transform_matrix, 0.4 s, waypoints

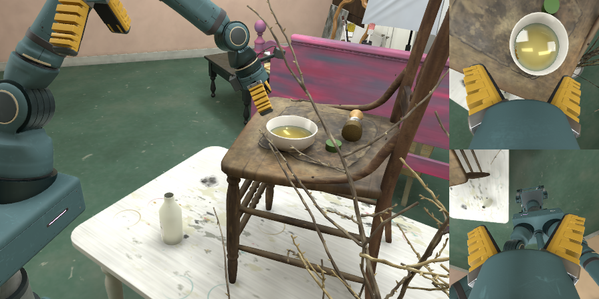R 388 63 1387, 0 0 -100, 0 -100 0, 87. L 528 525 1122, 45 14 -88, 31 -95 0, 87. Camera 795 -437 1557, -32 80 -50, 93 37 -1
right matrix: 1.000 0.001 0.001 0.388 0.001 -1.000 0.000 0.063 0.001 0.000 -1.000 1.387; gripper: 0.087
left matrix: 0.838 0.306 0.452 0.528 0.272 -0.952 0.141 0.525 0.474 0.005 -0.881 1.122; gripper: 0.087

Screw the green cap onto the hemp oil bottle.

right matrix: 1.000 0.001 0.000 0.388 0.001 -1.000 0.000 0.063 0.000 0.000 -1.000 1.387
left matrix: 0.905 0.313 0.287 0.689 0.298 -0.950 0.094 0.532 0.302 0.000 -0.953 1.112
